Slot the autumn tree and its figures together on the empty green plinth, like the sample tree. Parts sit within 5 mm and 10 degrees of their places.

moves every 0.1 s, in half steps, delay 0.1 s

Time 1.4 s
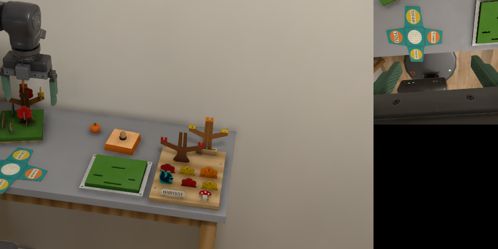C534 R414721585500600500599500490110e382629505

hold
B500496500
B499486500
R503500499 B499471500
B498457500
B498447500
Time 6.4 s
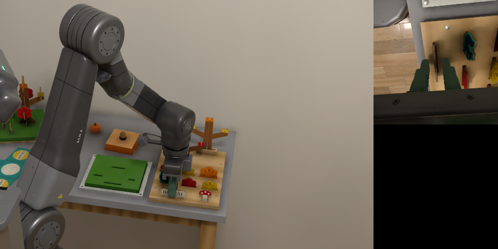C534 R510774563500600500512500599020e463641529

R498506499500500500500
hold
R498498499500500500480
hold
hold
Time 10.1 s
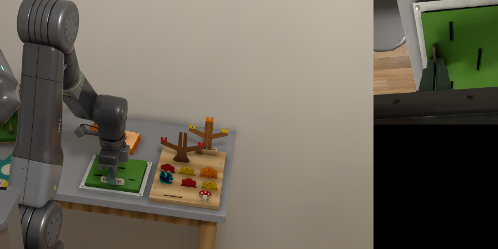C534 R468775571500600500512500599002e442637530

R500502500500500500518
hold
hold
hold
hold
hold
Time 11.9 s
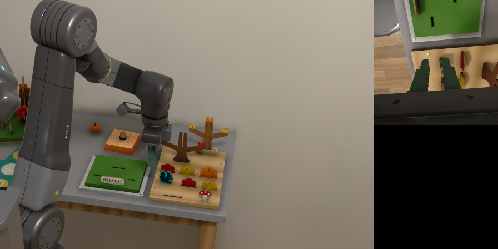C534 R500760575499600500512500599020e453638526

R538550504
R513546502
R498538499
R496528498
R496514498
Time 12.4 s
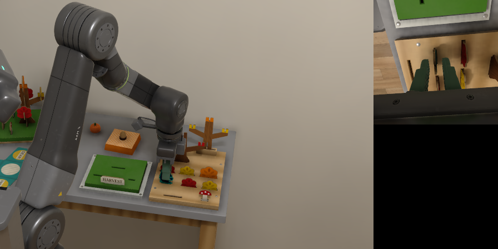C534 R505771576500600500512500599020e460643534

hold
hold
hold
R498498499500500500480
hold
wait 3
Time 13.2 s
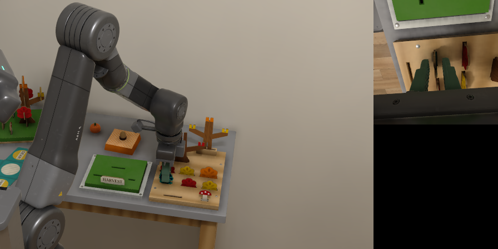C534 R505772576500600500512500599008e460643535

hold
hold
hold
R499486497
R499470497
R498454499
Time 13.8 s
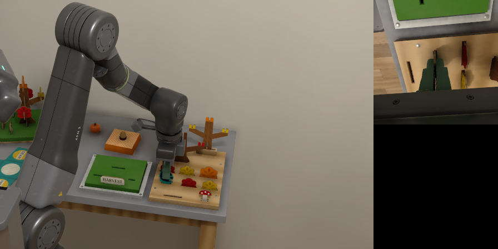C534 R505769576500600500512500599002e459642533

R494446499
R470436501
R443432502
R415448504
R397472503
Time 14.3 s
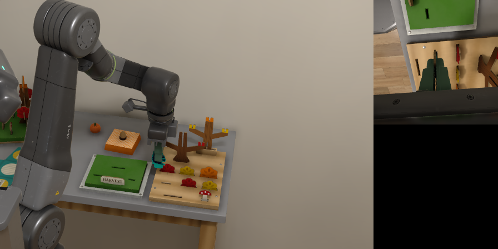C534 R494754576500600500512500599002e449635522

R389492506
R389502506
R391514507
R396526505
R415542504
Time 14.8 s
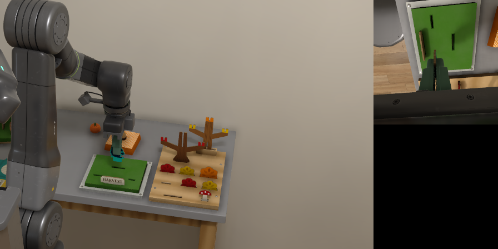C534 R465756578501600500512500599002e437633518

R437552504
R465548502
R488536501
R501520498
hold
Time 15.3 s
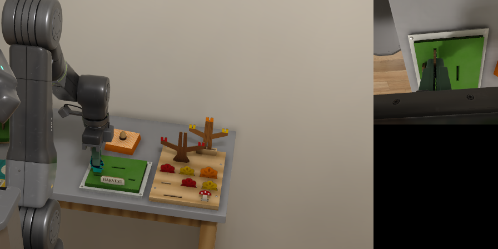C534 R457766579500600500512500599002e435635524

hold
hold
R498504499
R500510500
R500512500
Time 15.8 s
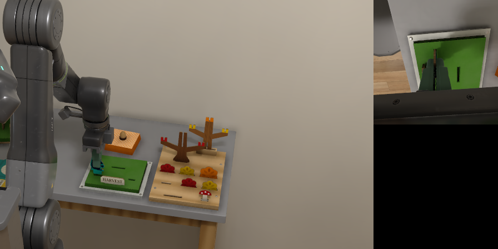C534 R457767579500600500512500599002e435635525

R501512498
R499518497
R499520497
R498514499
hold
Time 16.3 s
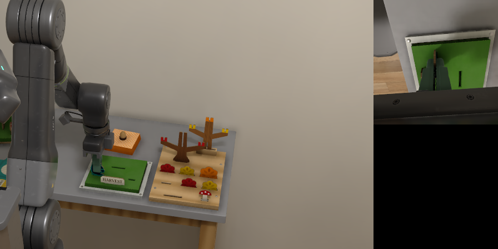C534 R457771579500600500512500599002e436637529

hold
R500500500
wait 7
R500500500500500500518
hold
hold
hold
hold
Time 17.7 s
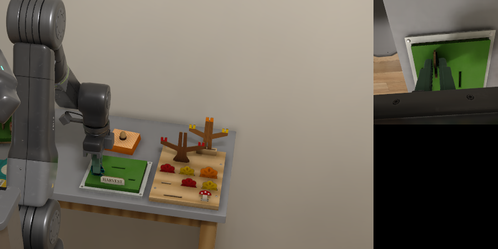C534 R457771579500600500512500599020e436637530

R499498497
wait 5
R501500498
hold
R501500498
hold
hold
R500486500
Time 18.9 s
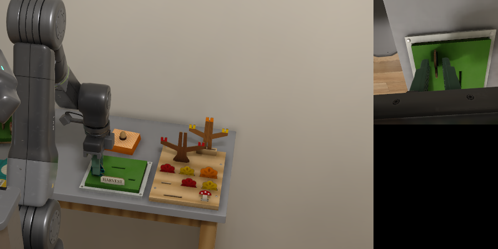C534 R457771579500600500512500599020e436637530

R498472499
R498462499
R505458496
R532452490
R563452483
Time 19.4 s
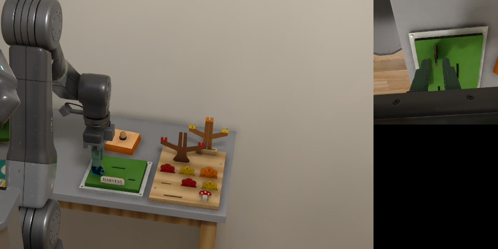C534 R458763578500600500512500599020e435634523

R588462478
R604474473
R609484471
R612492470
R612496470
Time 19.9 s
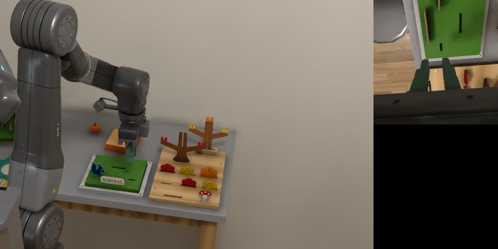C534 R486755571499600500512500599020e445633517

R612500470
R611506472
R611512472
R611518472
R607526472
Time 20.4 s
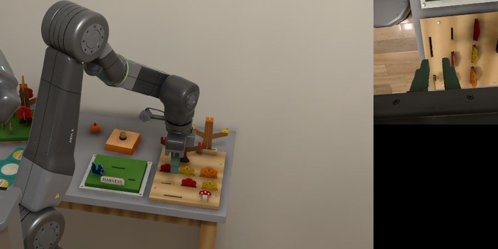C534 R516757564499600500512500599020e460638522

R591544477
R570556482
R537556490
R511546497
R498534499
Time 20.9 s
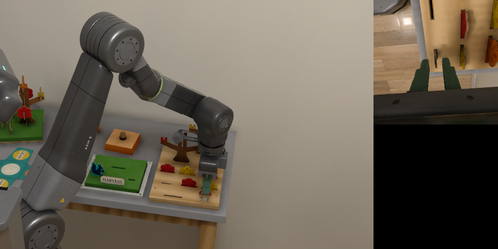C534 R532769560499600500512500599020e474645528

R498524499
R498512499
hold
hold
hold
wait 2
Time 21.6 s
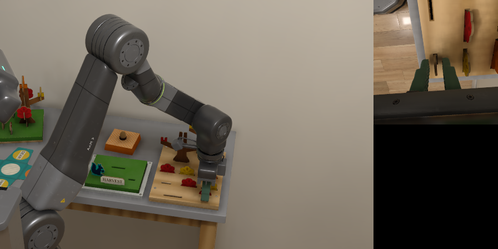C534 R532773560500600500512500599020e476647530

R496498498
hold
hold
hold
R498498499501500498480
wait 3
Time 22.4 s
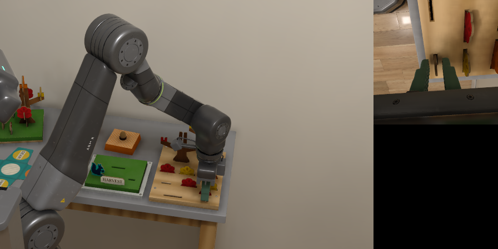C534 R531773560501600500512500599002e475646529

hold
hold
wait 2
R498486499
R498470499
R498456499
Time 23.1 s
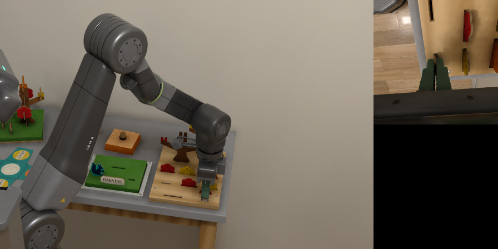C534 R531770560500600500512500599002e474645528

R495446502
R474438507
R451436513
R426450521
R415470526
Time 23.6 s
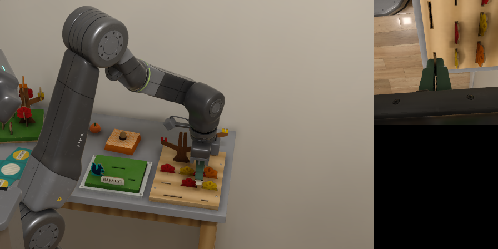C534 R525756562501600500512500599002e466640523

R407486528
R405494528
R405502528
R405508528
R407516528
